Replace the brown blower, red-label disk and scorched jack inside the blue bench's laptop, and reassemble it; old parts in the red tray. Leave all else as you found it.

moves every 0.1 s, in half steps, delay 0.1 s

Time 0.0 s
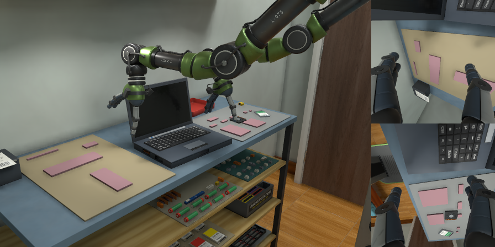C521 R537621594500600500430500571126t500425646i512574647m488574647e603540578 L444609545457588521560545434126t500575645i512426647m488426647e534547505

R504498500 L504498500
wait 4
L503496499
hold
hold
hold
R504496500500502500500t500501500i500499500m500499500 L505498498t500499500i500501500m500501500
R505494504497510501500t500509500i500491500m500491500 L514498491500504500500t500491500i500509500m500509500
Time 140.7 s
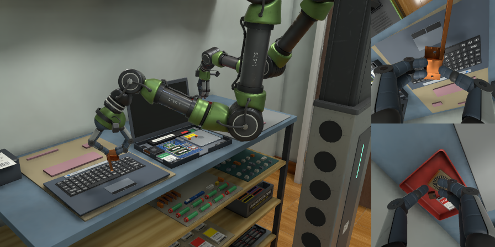C521 R524629694495600505532507405018t500482645i512517647m488517647e588572608 L445620493500600500405500469019t500518629i512483631m488483630e544587486

R663504538495528496500 Lm500505498
R662510535495528496500
R658518534495530496500
R642520527495530496500
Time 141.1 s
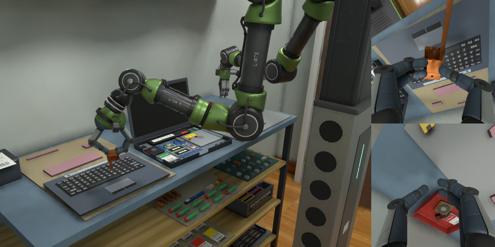C521 R552629701497600503516503401018t500482645i512517647m488517647e599576606 L445619493500600500405500469019t500518629i512483631m488483631e544587486

R615524519495528496500
R578518509497522497500
R542512503
R517504500499506497500
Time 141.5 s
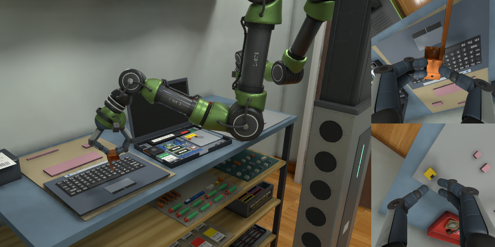C521 R571632704499600501501501400018t500482645i512517647m488517647e605578606 L445619493500600500405500469019t500518629i512483631m488483631e544587486

hold
hold
hold
R501498498500512500500
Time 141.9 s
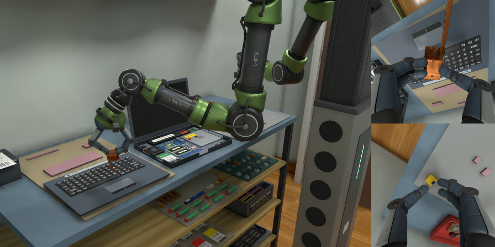C521 R575634705500600500497500400018t500482645i512517647m488517647e605578606 L445619493500600500405500469019t500518629i512483631m488483631e544587486

R501498498500526500500
R500496500500546500500
R499496502500560500500
R500496504502572501500
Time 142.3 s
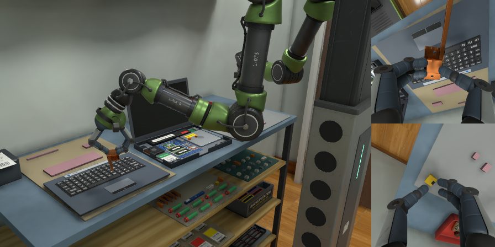C521 R575634705500600499488499401018t500482645i512517647m488517647e604577607 L445619493500600500405500469019t500518629i512483631m488483631e544587486

R501498503501576498500
R501498503501576498500
R499496504501572498500
R501498503500562500500
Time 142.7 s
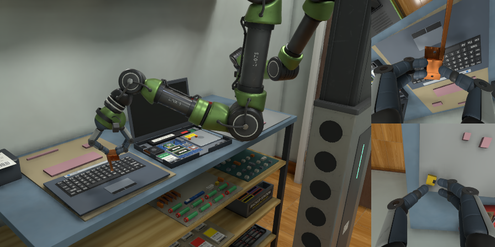C521 R575634705500600500445500416018t500482645i512517647m488517647e601574612 L445619493500600500405500469019t500518629i512483631m488483631e544587486

R500498500500548500500
R501498498500528500500
hold
hold
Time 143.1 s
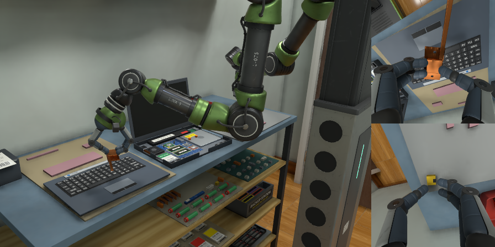C521 R574633706500600500423500437018t500482645i512517647m488517647e597571616 L445619493500600500405500469019t500518629i512483631m488483631e544587486

hold
R507512498
R514526497
R514532497
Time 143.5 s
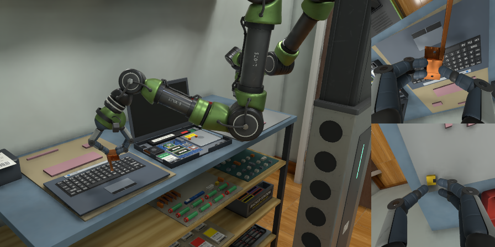C521 R575634706500600500422500438018t500482645i512517647m488517647e597570617 L445619493500600500405500469019t500518629i512483631m488483631e544587486

R508526497
R503516499
R501512498
R501508498
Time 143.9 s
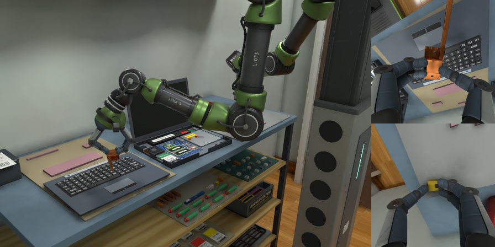C521 R576639706500600500422500438018t500482645i512517647m488517647e598571617 L445619493500600500405500469019t500518629i512483631m488483631e544587486

R501506498
hold
hold
hold
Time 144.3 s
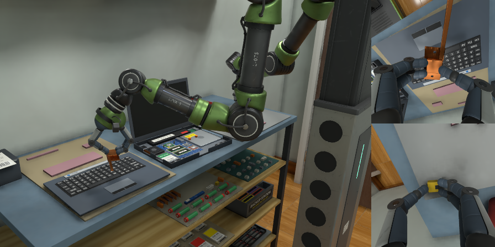C521 R576640706500600500422500438018t500482645i512517647m488517647e598570617 L445619493500600500405500469019t500518629i512483631m488483631e544587486

Rt500505500i500495500m500494500
hold
Rt500501500i500499500m500499500
Rt500504498i500496498m500496498
hold
Rt500507498i500494498m500494498
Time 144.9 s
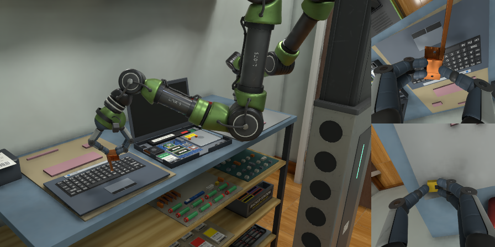C521 R576640706500600500422500438015t500483646i512516647m488516648e598570617 L445619493500600500405500469019t500518629i512483631m488483631e544587486

hold
hold
Rm500497499
Rt500504498i500497499m500497499
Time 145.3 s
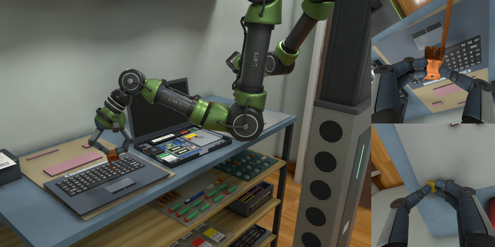C521 R576640706500600500422500438007t500488644i512511645m488511646e598570617 L445619493500600500405500469019t500518629i512483631m488483631e544587486

Rt500505498i500496499m500496499
R501500498
R501498498t500507497i500495498m500495498
R503496499
Rt500509497i500494498m500493498
R503494499
R501490498t500510496i500492497m500492497
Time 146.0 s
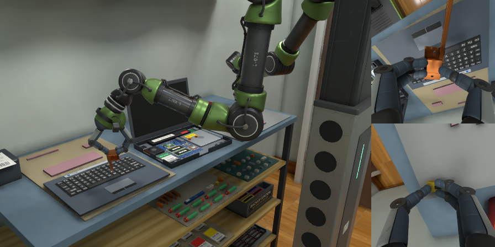C521 R576639706500600500422500438006t500488644i512511646m488511646e598571617 L445619493500600500405500469019t500518629i512483631m488483631e544587486

R501488498
R501484498t500511494i500491496m500490496
R501484498
R501480498t500513493i500489495m500489495
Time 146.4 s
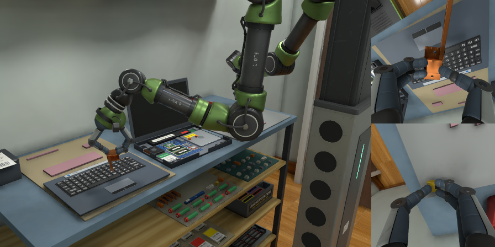C521 R576638706500600500422500438006t500488644i512512646m488511646e598571616 L445619493500600500405500469019t500518629i512483631m488483631e544587486

R501474498
R501468498
R501462498
R503464499
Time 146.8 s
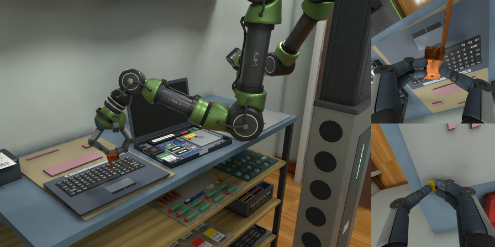C521 R576634706500600500422500438006t500488644i512512646m488512646e598571616 L445619493500600500405500469019t500518629i512483631m488483631e544587486

hold
hold
R501496498
hold
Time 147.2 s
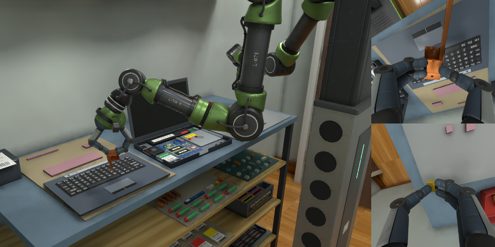C521 R576630706500600500422500438006t500488644i512512646m488512646e598571616 L445619493500600500405500469019t500518629i512483631m488483631e544587486

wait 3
R503488499e499490502 L501490498e497490501
R503476499e499476502 L501476498e497478501
R503466499e499466502 L501464498e497466501
R501468498e499466502 L503468499e498468499
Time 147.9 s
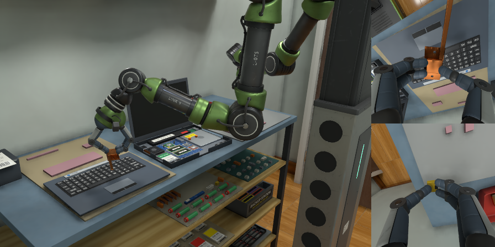C521 R576628706500600500422500438006t500488644i512512646m488512646e598570616 L445618493500600500405500469019t500518629i512483631m488483631e544586486

hold
R501492498
hold
hold
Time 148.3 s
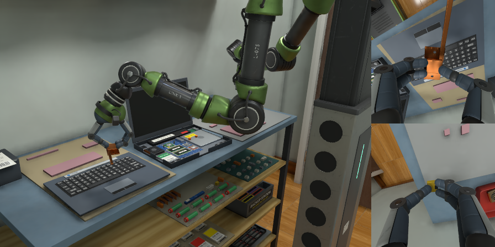C521 R576625705500600500422500438006t500488644i512512646m488512646e598566616 L445614493500600500405500469019t500518629i512483631m488483631e544582486

hold
hold
hold
B500506500
B500518499
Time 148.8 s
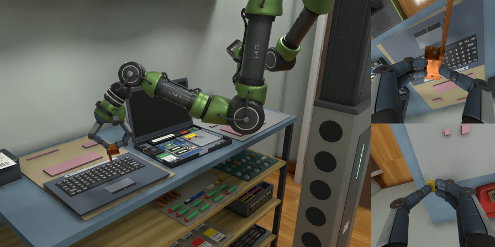C521 R576625706500600500422500438006t500488644i512512646m488512646e598566616 L445614493500600500405500469019t500518629i512483631m488483631e544582486

B500534499
B500547499
B500556499
B500561499
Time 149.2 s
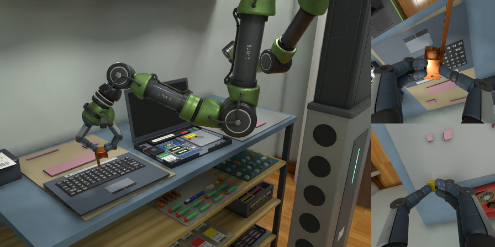C521 R567625695500600500422500438006t500488644i512512646m488512646e591566607 L435614483499600500405499469019t500518629i512483631m488482631e536582478

B500561499
B500555499
B500545498
B500532499
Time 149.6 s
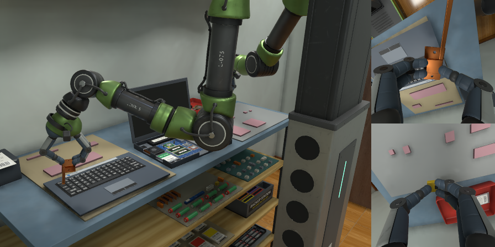C521 R551624676501600500421501438006t500488644i512512646m488512646e575566589 L418615464500600500405500469019t500518629i512483631m488483631e520582460

B500517499
hold
hold
hold
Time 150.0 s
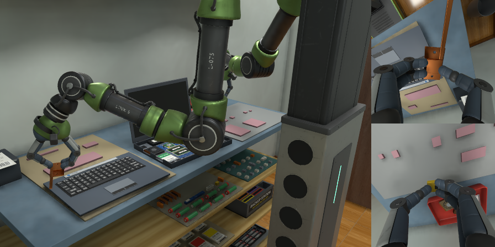C521 R547624672500600500421500438006t500488644i512512646m488512646e569566583 L414615461500600500405500470019t500518629i512483631m488483631e514582453

hold
hold
hold
hold
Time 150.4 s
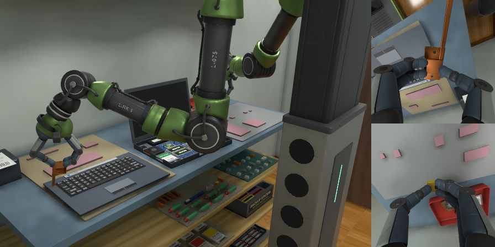C521 R548625673500600500421500438006t500488644i512512646m488512646e569566583 L415614461500600500405500470019t500518629i512483631m488483631e514582454

hold
hold
R503500497
R506496485505504504500
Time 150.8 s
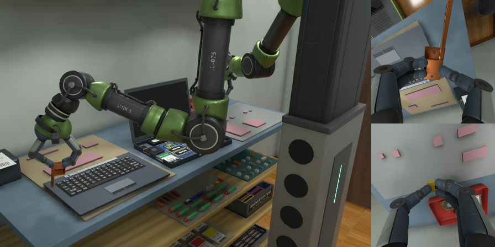C521 R548625672500600500421500438006t500488644i512512646m488512646e569566582 L415614461500600500405500470019t500518629i512483631m488482631e514582453

R507494466512510509500
R499492431518516515500
R487494396522518521500
R466496367519514523500
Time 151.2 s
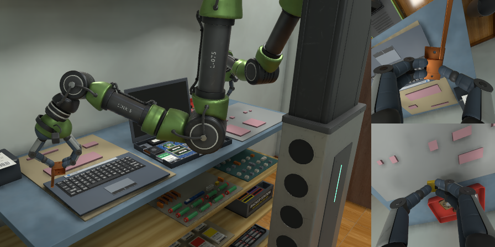C521 R548624666495600507418500443006t500488644i512512646m488512646e572570576 L415614461500600500405500470019t500518629i512483631m488483631e514582453

R446498352515508523500
R428500349508498518500
R416504351504492517500
R410506357501488513500
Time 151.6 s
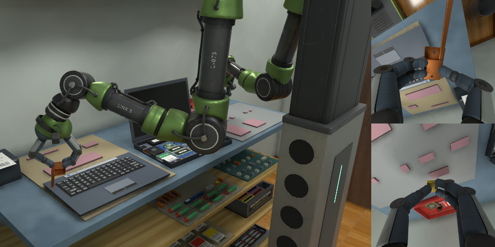C521 R540624645484598516416495447006t500488644i512512646m488512646e579579554 L415614461500600500405500470019t500518629i512483631m488483631e514582453

R406508362497484512500
R401508364496482509500
R398510366494480509500
R393512368493478506500
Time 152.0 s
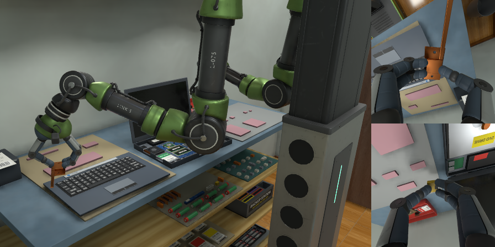C521 R522625619476596515421490439006t500488644i512512646m488512646e583581542 L415614461500600500405500470019t500518629i512483631m488483631e514582453

R392512370493478506500
R389514373492478503500
R385514376493480502500
R382516379492482499500
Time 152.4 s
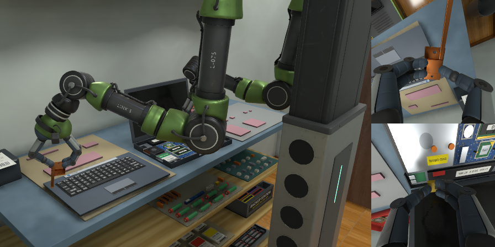C521 R503627598472596509430486430006t500488644i512512646m488512646e582581539 L415614461500600500405500470019t500518629i512483631m488483631e514582453

R377516381493484497500
R376518383491488494500
R375518387493494491500
R377520398493500484500
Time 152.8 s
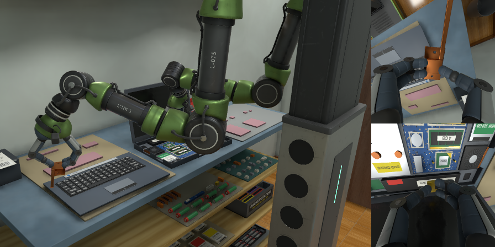C521 R485630580474596503435485426006t500488644i512512646m488512646e571580541 L414614461500600500405500470019t500518629i512483631m488483631e514582453

R383520415494506478500
R406518439496510473500
R433512463496512471500
R462506481499510476500
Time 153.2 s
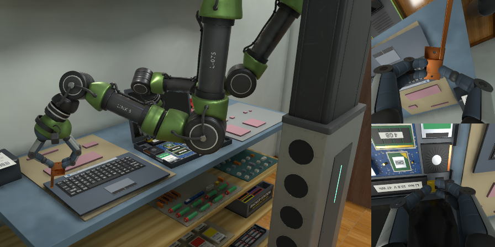C521 R464634564487599501431492428006t500488644i512512646m488512646e547571541 L414614461500600500405500470019t500518629i512483631m488482631e514582453

R483502493498506482500
R494500498499504487500
R500500500499502491500
R500502500
